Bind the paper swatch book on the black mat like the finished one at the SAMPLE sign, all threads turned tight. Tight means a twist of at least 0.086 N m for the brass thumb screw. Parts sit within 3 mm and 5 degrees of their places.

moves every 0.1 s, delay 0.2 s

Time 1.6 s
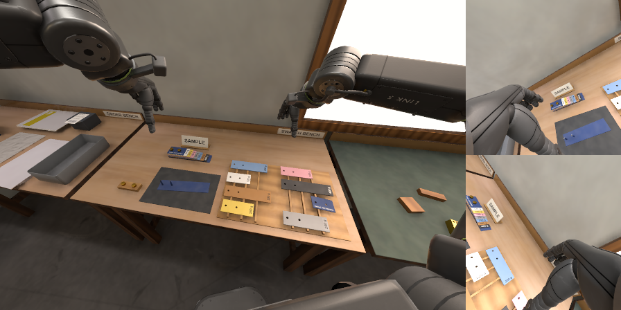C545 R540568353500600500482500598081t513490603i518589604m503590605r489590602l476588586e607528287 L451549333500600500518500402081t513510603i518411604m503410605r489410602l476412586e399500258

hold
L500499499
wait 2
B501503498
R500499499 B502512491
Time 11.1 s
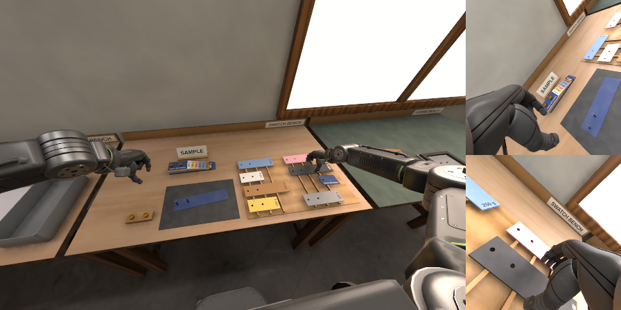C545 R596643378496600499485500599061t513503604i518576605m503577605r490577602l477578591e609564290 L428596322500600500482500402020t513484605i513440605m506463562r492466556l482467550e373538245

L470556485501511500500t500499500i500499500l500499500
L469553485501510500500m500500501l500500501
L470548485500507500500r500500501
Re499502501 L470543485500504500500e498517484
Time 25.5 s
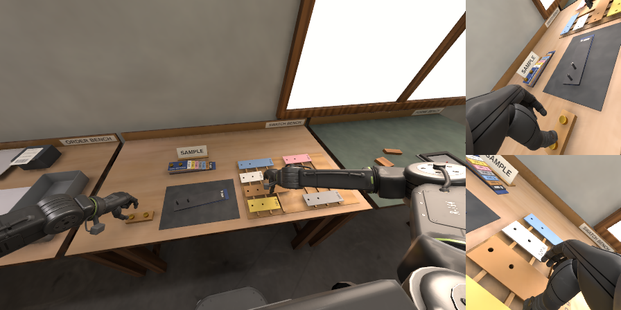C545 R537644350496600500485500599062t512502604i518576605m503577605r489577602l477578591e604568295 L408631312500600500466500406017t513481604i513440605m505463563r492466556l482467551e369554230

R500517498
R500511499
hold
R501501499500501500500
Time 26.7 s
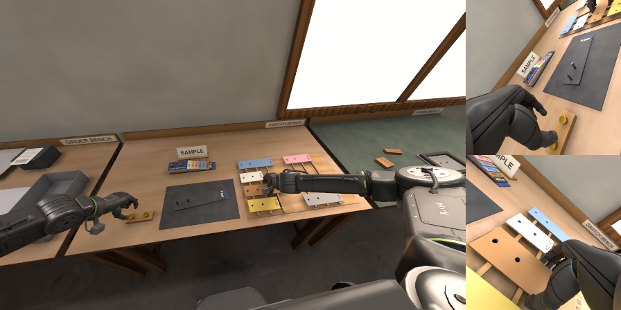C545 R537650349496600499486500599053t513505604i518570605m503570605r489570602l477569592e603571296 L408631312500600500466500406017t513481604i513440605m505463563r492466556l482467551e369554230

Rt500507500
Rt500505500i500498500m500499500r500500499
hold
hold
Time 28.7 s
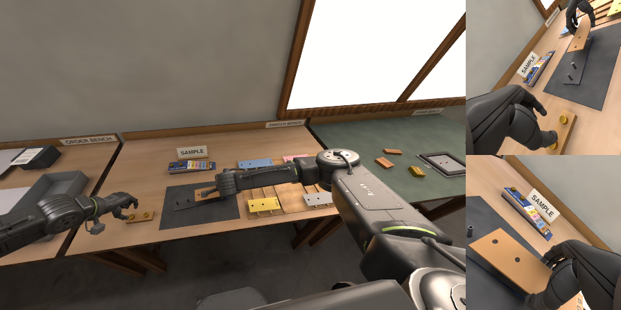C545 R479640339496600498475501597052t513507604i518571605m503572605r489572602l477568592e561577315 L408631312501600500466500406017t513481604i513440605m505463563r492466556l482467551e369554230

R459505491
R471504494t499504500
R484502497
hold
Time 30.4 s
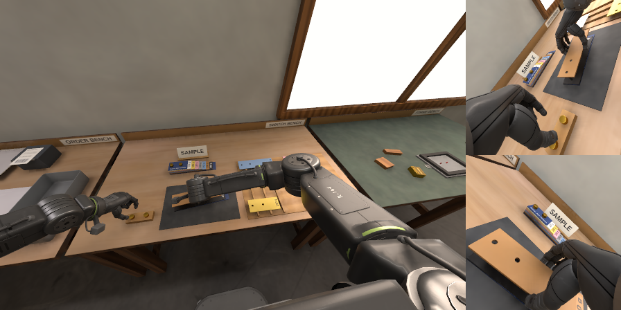C545 R461643336495600498474501597053t512507604i518571605m503572605r489572602l477568592e544581314 L408631312501600500466500406017t513481604i513440605m505463563r492466556l482467551e370554230

R501502500500500501500
R501502499
R501502499
R502503499
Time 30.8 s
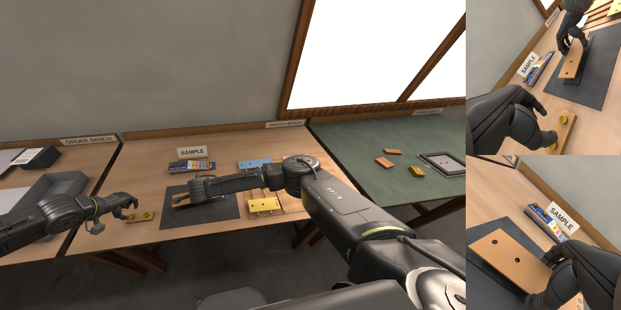C545 R461644337494600497475501597053t512507604i518571605m503572605r489572602l477568592e545582314 L408631312501600500466500406017t513481604i513440605m505463563r492466556l482467551e370554230

R502503499
R501503499
R501502499
hold
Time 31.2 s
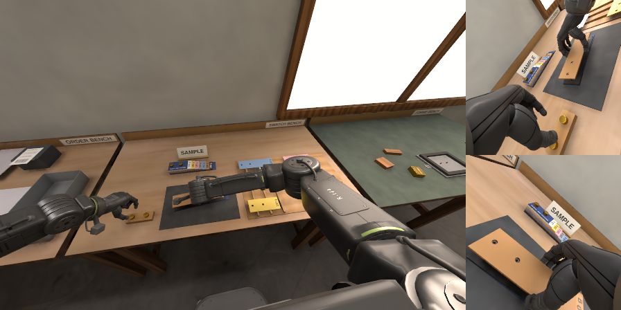C545 R461645337494600497474501597053t512507604i518571605m503572605r489572602l477568592e545583314 L408631312501600500466500406017t513481604i513440605m505463563r492466556l482467551e370554230

hold
hold
R501505499
R501511499
R501514499
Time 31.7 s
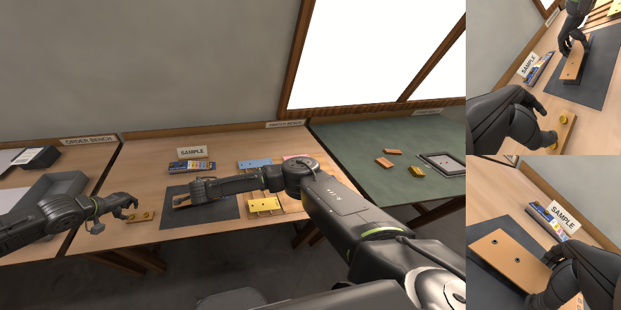C545 R461646337494600497475501597053t512507604i518571605m503572605r489572602l477568592e545583314 L408631312501600500466500406017t513481604i513440605m505463563r492466556l482467551e370554230

R501513499t501503500i500498500
R501509500t500501500i500499500m500499500
Rt500499500i500501500m500501500r500501500l500501500
Rt500499500i500502500m500502500r500502500l500502500
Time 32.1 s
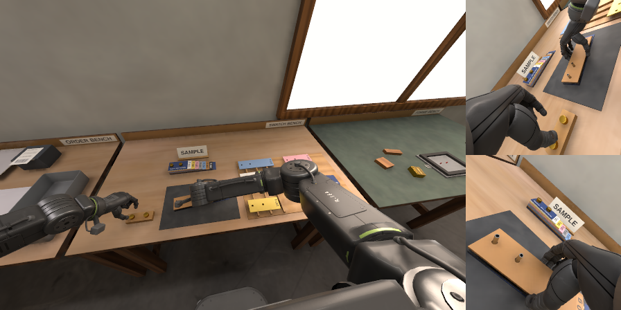C545 R461651336494600497474501597053t513507604i518571605m503572605r489572602l477568592e544586312 L408631312501600500466500406017t513481604i513440605m505463563r492466556l482467551e370554230

Rt500498500i500502500m500503500r500503500l500503500
Rt500498500i500502500
Rr500502500l500503500
Rl501504500
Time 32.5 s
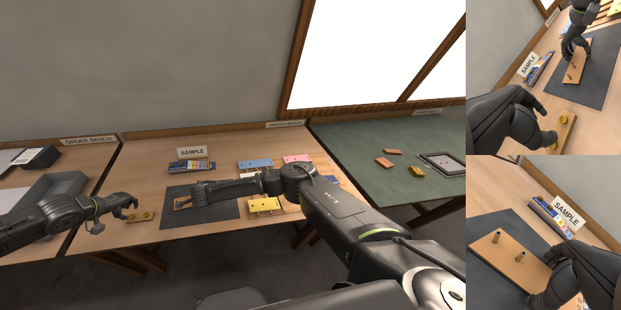C545 R461652337494600497474501597057t512504604i518574605m503574605r489574602l477571592e544586312 L408631312501600500466500406017t513481604i513440605m505463563r492466556l482467551e370554230

hold
hold
R501488499t500498500i500502500m500502500r500502500l500504499e501492504
R503477500e503486507
R510466505e511480510
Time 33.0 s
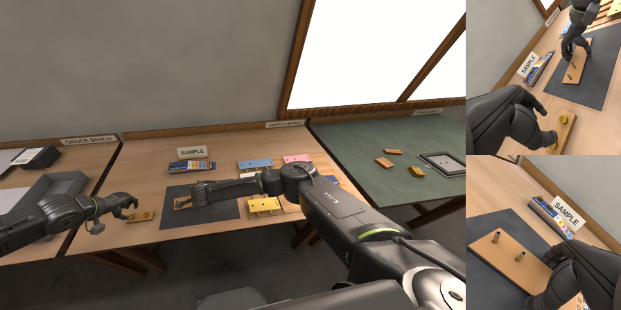C545 R461652337494600497474501597058t512504604i518574605m503575605r489575602l477575592e544586312 L408631312501600500466500406017t513481604i513440605m505463563r492466556l482467551e370554230

R519465512500501500500
R533474523500502500500
R545487531500502499500
R553496537500502499500e541488501
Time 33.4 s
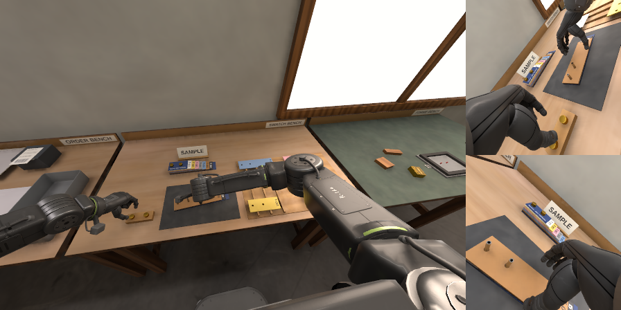C545 R464642338493600498475501597062t512502604i518576605m503576605r489577602l477577591e548580315 L408631312501600500466500406017t513481604i513440605m505463563r492466556l482467551e370554230

R556500539500503499500e540488499
R556501539e538489497
R555501540501503499500e535491495
R555501539501503499500e532492494
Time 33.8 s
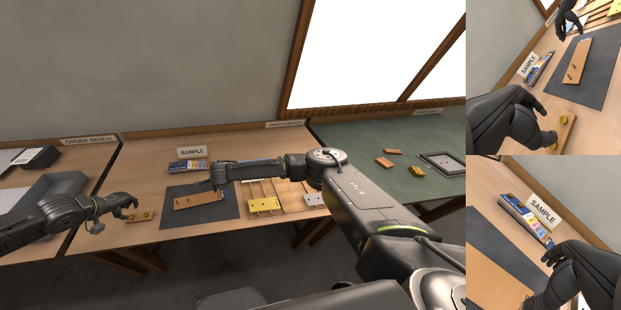C545 R482639352494600498478501598062t512502604i518576605m503576605r489577602l477577591e564575315 L408631312501600500466500406017t513481604i513440605m505463563r492466556l482467551e369554230

R556501540501503499500e528492494
R556501539501503500500e526492494
R556500539501503500500
R556501539501503499500
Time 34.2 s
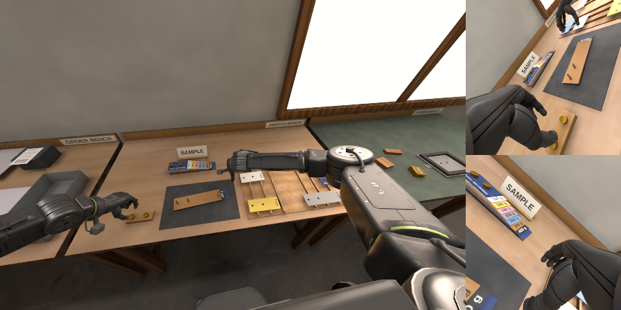C545 R501640366495600498481501598062t512502604i518576605m503576605r489577602l477577591e575572313 L408631312501600500466500406017t513481604i513440605m505463563r492466556l482467551e369554230

R555502539
R552504536500502499500
R546506532
R537507525
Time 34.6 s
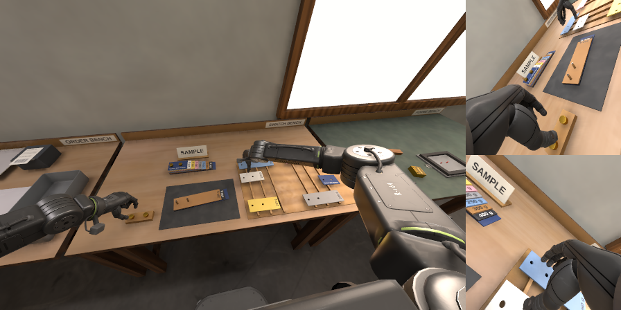C545 R519641380496600499484500599062t512502604i518576605m503576605r489577602l477577591e580570311 L408630312501600500466500406017t513481604i513440605m505463563r492466556l482467551e369554230

R526506518501501500500e498501500
R515504510e497499501
hold
hold
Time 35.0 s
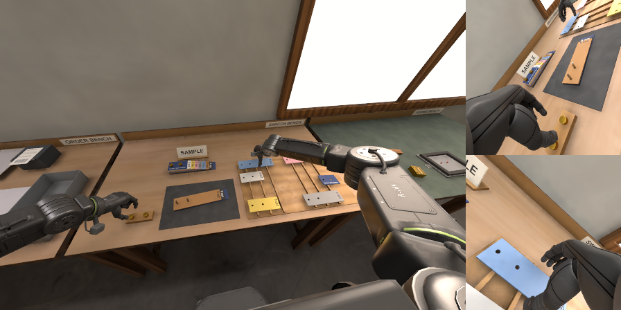C545 R531643388496600499485501599062t512502604i518576605m503576605r489577602l477577591e581571311 L408631312500600500466500406017t513481604i513440605m505463563r492466556l482467551e369554230

hold
hold
hold
hold
R499499498
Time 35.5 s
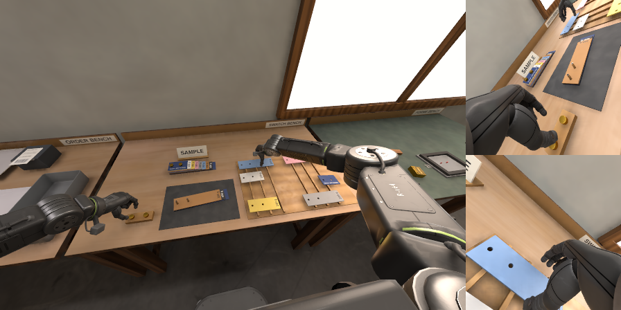C545 R532644389496600499485500599062t512502604i518576605m503576605r489577602l477577591e581570311 L408631312501600500466500406017t513481604i513440605m505463563r492466556l482467551e369554230

hold
hold
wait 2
R501507499
R501514499
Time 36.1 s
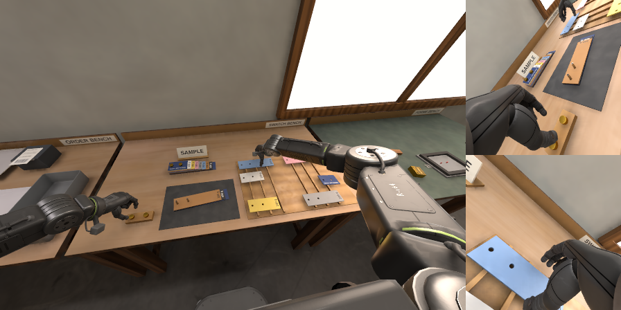C545 R532644389496600499485500599062t512502604i518576605m503576605r489577602l477577591e581571311 L408631312501600500466500406017t513481604i513440605m505463563r492466556l482467551e369554230

R501518499
R500516499
R500511499
R500505499
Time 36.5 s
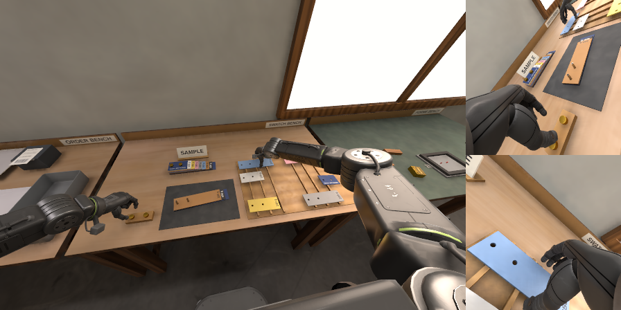C545 R532649389496600499485500599062t512502604i518576605m503576605r489577602l477577591e579573311 L408631312501600500466500406017t513481604i513440605m505463563r492466556l482467551e369554230

hold
Rt500504500i500497500m500497500r500496500l500498501
Rt500506500i500495500m500495500r500494500l500495501
Ri500495500m500495500
Rt500505500i500495500m500495500r500495500l500495500
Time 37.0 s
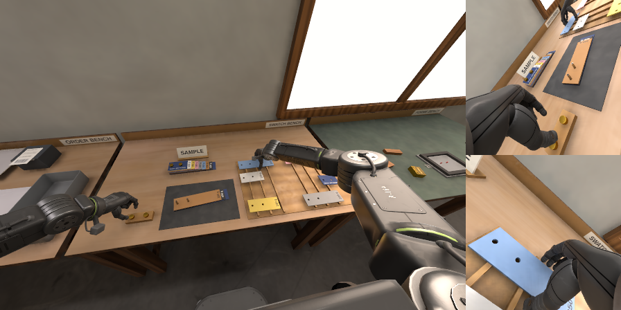C545 R532650389496600499485500599059t513504604i518575605m503575605r489575602l477576591e578574311 L408631312501600500466500406017t513481604i513440605m505463563r492466556l482467551e369554230

Rt500501500i500495500m500495500r500495500l499496500
Ri500499500m501500500r501500500l500496500
Rt500505500i500499500r501500500
Rm500501500l500499500
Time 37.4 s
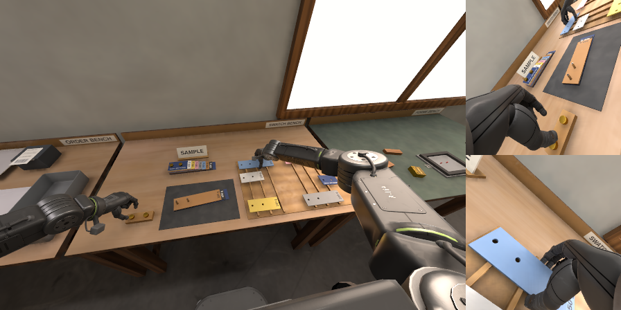C545 R532650389496600499485500599053t513505604i518570605m503570605r489570602l477569592e578574311 L408631312501600500466500406017t513481604i513440605m505463563r492466556l482467551e369554230

Rt500506500m500499500
Ri500498500
hold
Rr499499500
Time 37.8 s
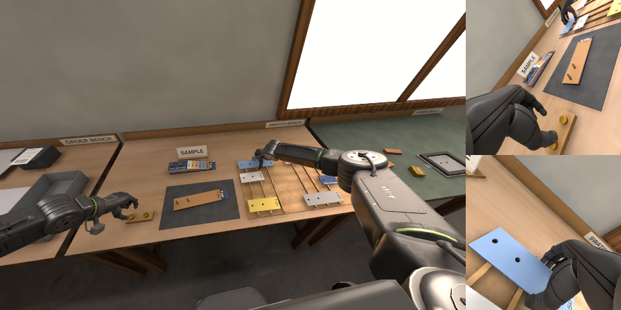C545 R532650389496600499485500599053t513506604i518571605m504572605r489571602l477568592e578574311 L408631312501600500466500406017t513481604i513440605m505463563r492466556l482467551e369554230

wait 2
R501488499
R499478497
R489469491500499500500
R477469481
R464477472500498501500e502489502
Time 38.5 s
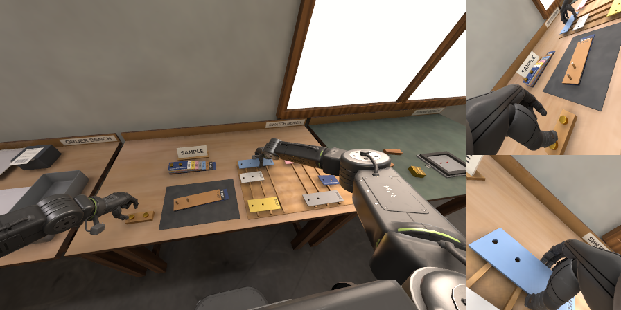C545 R532647389496600499485500599053t513506604i518571605m504572605r489571602l477568592e579573311 L408631312501600500466500406017t513481604i513440605m505463563r492466556l482467551e369554230

R454488465500497501500
R449497461
R447500459499497500500
R447500459499497500500
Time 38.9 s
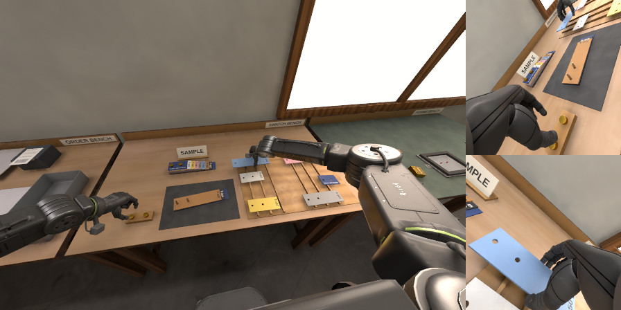C545 R519639380496600500483500599053t513507604i518571605m504572605r489571602l477568592e580570312 L408631312500600500466500406017t513481604i513440605m505463563r492466556l482467551e369554230

R447500459500497501500e476507507
R447500459500497501500
R447500459500497501500
R447500459499497501500
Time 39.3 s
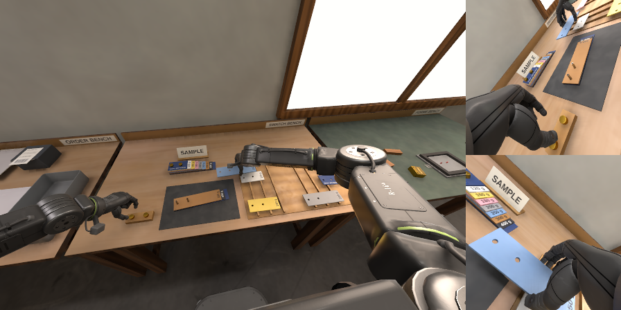C545 R501639366496600499480500598053t513506604i518571605m504572605r489571602l477568592e573572314 L408631312501600500466500406017t513481604i513440605m505463563r492466556l482467551e369554230

R448501460499497501500e463509506
R448501460499497501500
R449502460500497500500
R452503463
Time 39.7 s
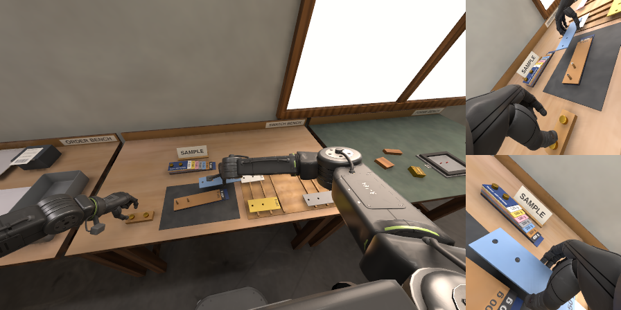C545 R482640352495600498476500597053t513506604i518571605m504572605r489571602l477568592e561576316 L408631312501600500466500406017t513481604i513440605m505463563r492466556l482467551e369554230

R457505466500498500500
R467506474e468508497
R477505481
R488502489500500501500
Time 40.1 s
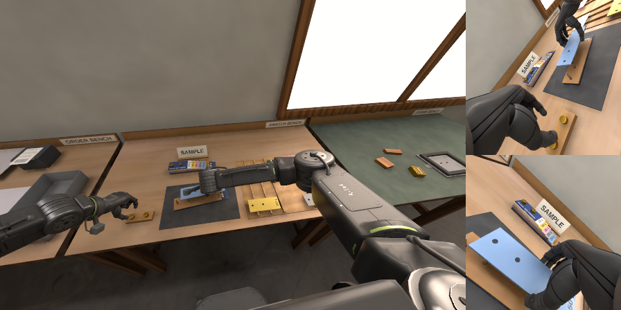C545 R466641340495600498474501597053t513506604i518571605m504572605r489571602l477568592e548580315 L408631312501600500466500406017t513481604i513440605m505463563r492466556l482467551e370554230

Rt499505500r501499500
hold
hold
hold
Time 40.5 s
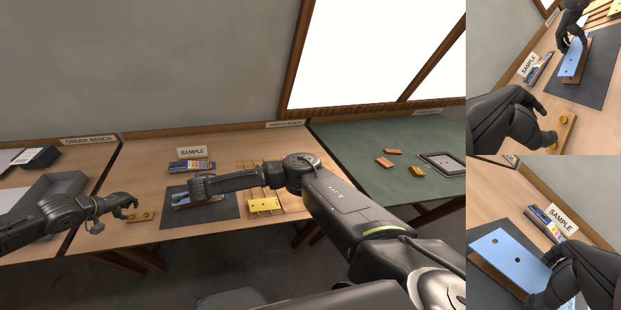C545 R462642336495600498474501597053t513507604i518571605m504572605r489571602l477568592e545580315 L408631312501600500466500406017t513481604i513440605m505463563r492466556l482467551e370554230

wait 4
R501502500500501500500
R501504500
R501504500
R501503500
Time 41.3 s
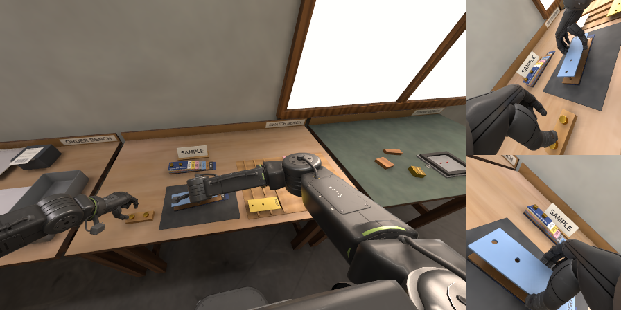C545 R461642336495600498474501597053t512507604i518571605m504572605r490571602l477568592e545580315 L408631312501600500466500406017t513481604i513440605m505463563r492466556l482467551e370554230

R501502500
R501502499
R501502499
R501503499
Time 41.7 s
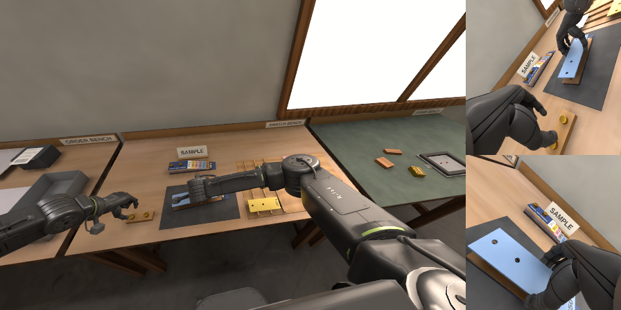C545 R461644337495600498475501597053t512507604i518571605m504572605r490571602l477568592e544581314 L408631312501600500466500406017t513481604i513440605m505463563r492466556l482467551e370554230

R501503499
R501503499
hold
hold
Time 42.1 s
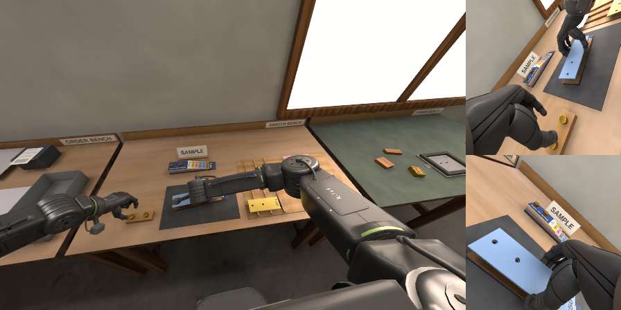C545 R461645337495600498475501597053t512507604i518571605m504572605r490571602l477568592e544582314 L408631312501600500466500406017t513481604i513440605m505463563r492466556l482467551e370554230

hold
R501504499
R501509499t501505500r499499500
R501512499
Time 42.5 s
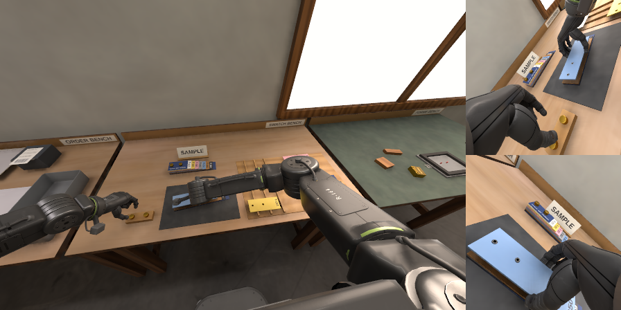C545 R461646337495600498475501597053t512507604i518571605m504572605r490571602l477568592e544583314 L408631312501600500466500406017t513481604i513440605m505463563r492466556l482467551e370554230

R501511499t501503500m500499500
R501507500t500501500i500499500r501500500
Rt499500500i500501500m500501500r501501500
Rt499499500i500502500m500502500r501502500l500502500
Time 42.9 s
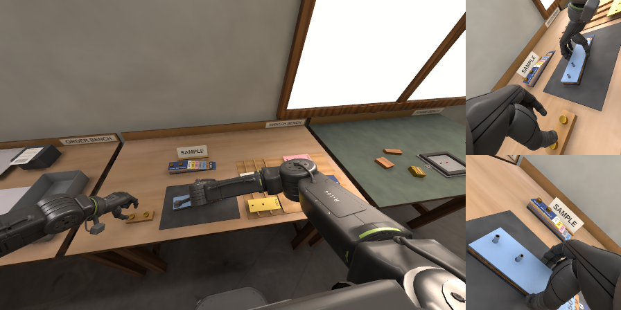C545 R461650337495600498475501597053t513506604i518571605m504572605r489571602l477568592e543585313 L408631312501600500466500406017t513481604i513440605m505463563r492466556l482467551e370554230

Rt499498500i500503500m500503500r500503500l500503500
Rt500498500
Rr500502500l500504500
Rl501503500
hold
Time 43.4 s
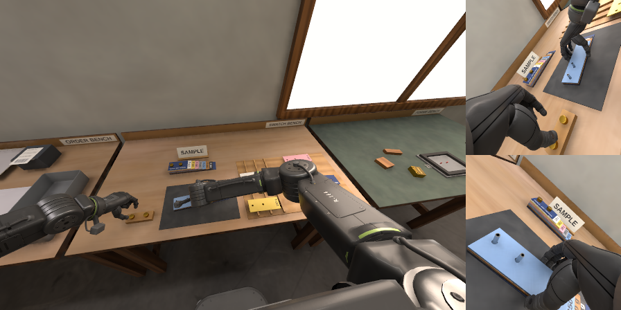C545 R461650337495600498475501597058t513504604i518574605m504574605r490575602l477574592e543585313 L408631312501600500466500406017t513481604i513440605m505463563r492466556l482467551e370554230

Rl501501500
Rl500502499
Rl499503499
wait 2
R501488499t500498500i500502500m500502500r500502500l500504499
R504476499e504487506
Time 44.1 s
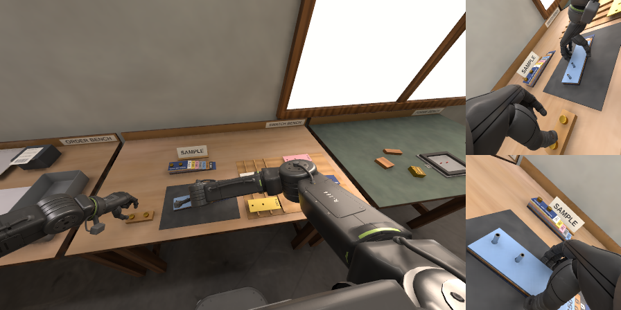C545 R461650337495600498475501597058t513504604i518574605m504574605r490575602l477574592e543585313 L408631312501600500466500406017t513481604i513440605m505463563r492466556l482467551e370554230

R516468499e517481509
R531469500500501500500e531482508
R549479500e546485505
R562490500500502500500e557489499
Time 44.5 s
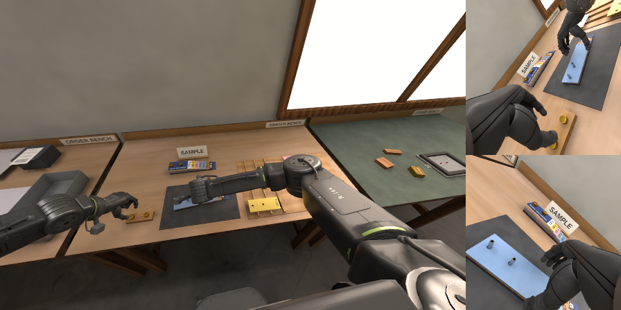C545 R466642337495600498475500597062t513502604i518576605m504576605r490577602l477578591e549580315 L408631312501600500466500406017t513481604i513440605m505463563r492466556l482467551e370554230

R569497500e562490494
R571500500500502499500e565492488
R572501500e564489484
R572501499500502499500e563488479
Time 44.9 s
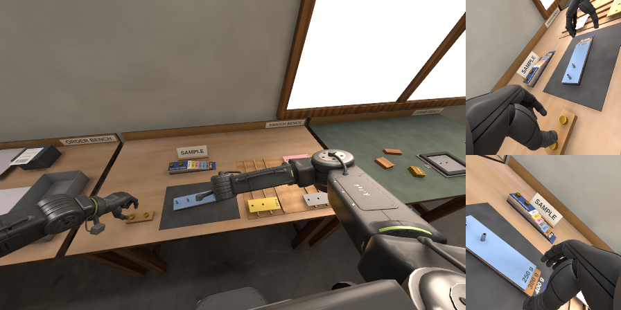C545 R486639337494600499477500597062t513502604i518576605m504576605r490577602l477578591e569576314 L408631312501600500466500406017t513481604i513440605m505463563r492466556l482467551e369554230

R572501499e562486474
R572501500e559486469
R571501500500502500500e556483466
R571501500e552483462
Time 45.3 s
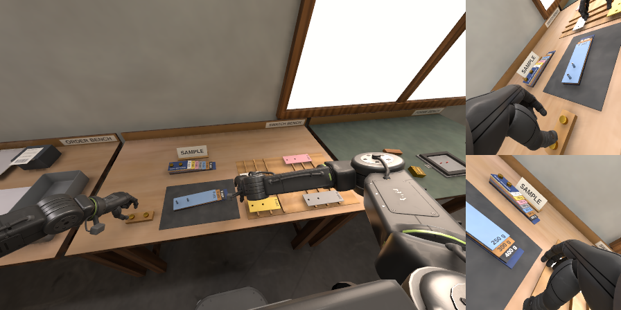C545 R508639337495600499478500598062t513502604i518576605m504576605r490577602l477578591e585573308 L408631312501600500466500406017t513481604i513440605m505463563r492466556l482467551e369554230

R571500500500502499500
R571500500
R571500500500502499500
R570500500
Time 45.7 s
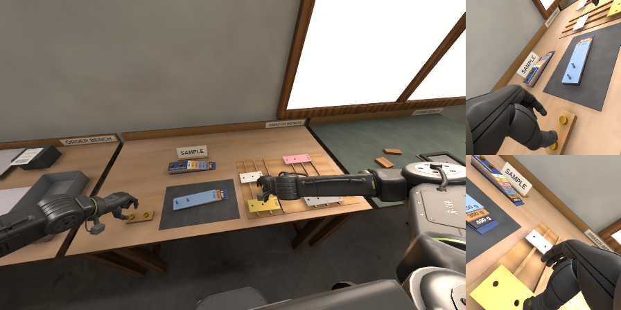C545 R535640338495600499480500598062t513502604i518576605m504576605r490577602l477578591e608566292 L408631312501600500466500406017t513481604i513440605m505463563r492466556l482467551e369554230

R571501500500502500500
R571501500500502500500
R571501500
R570500500500502499500
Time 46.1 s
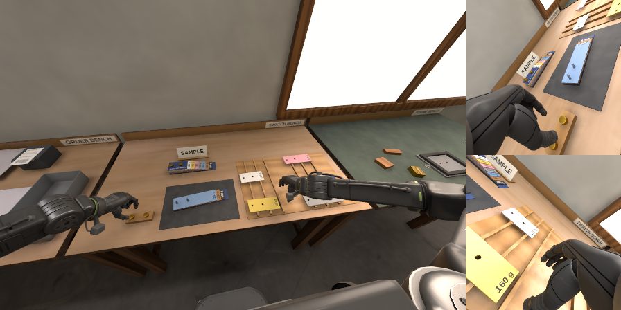C545 R559641339495600499482500598062t513502604i518576605m504576605r490577602l477578591e619561276 L408631312501600500466500406017t513481604i513440605m505463563r492466556l482467551e369554230

R570500500500502499500
R569501500
R566504500
R559506500500501500500
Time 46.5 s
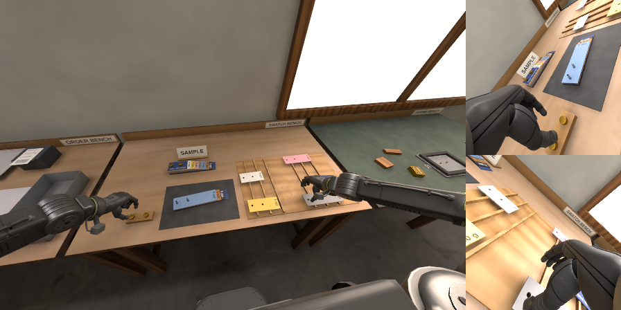C545 R583641339496600499484500599062t513502604i518576605m504576605r490577602l477578591e623556264 L408631312500600500466500406017t513481604i513440605m505463563r492466556l482467551e369554231

R547507500
R534506500
R520504500
hold
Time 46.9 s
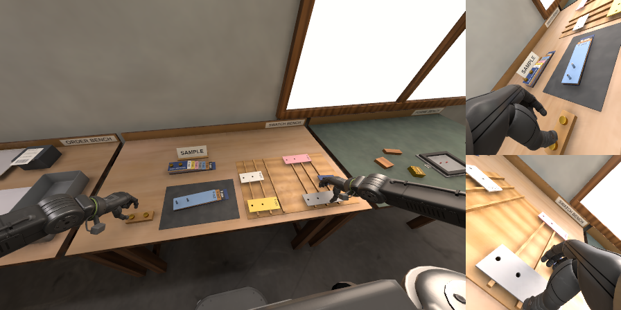C545 R599643339495600499485500599062t513502604i518576605m504576605r490577602l477578591e624555260 L408631312500600500466500406017t513481604i513440605m505463563r492466556l482467551e369554231

hold
hold
hold
hold
R499499499
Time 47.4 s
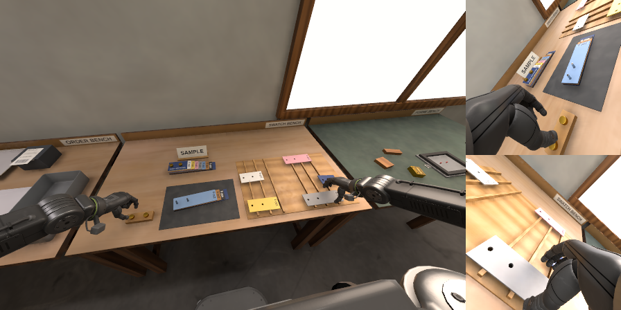C545 R602644339496600499485500599062t513502604i518576605m504576605r490577602l477578591e624555260 L408631312500600500466500406017t513481604i513440605m505463563r492466556l482467551e369554231

R498499498
hold
hold
hold
R499507499
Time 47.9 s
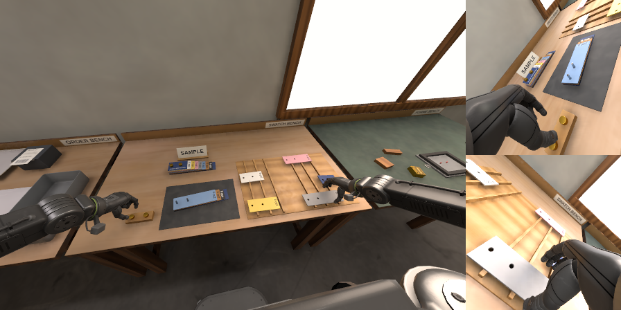C545 R602644339496600499485500599062t513502604i518576605m504576605r490577602l477578591e624555260 L408631312500600500466500406017t513481604i513440605m505463563r492466556l482467551e369554231

R499514500
R499518500
R500517500
R500511499
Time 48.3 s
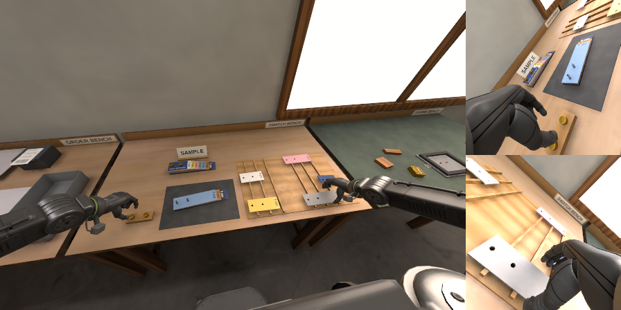C545 R602646339496600499485500599062t513502604i518576605m504576605r490577602l477578591e624555261 L408631312500600500466500406017t513481604i513440605m505463563r492466556l482467551e369554231

hold
hold
Rt500503500i500497500m500497500r500497500l500499500
Rt500506500i500495500m500495500r500495500l500497501
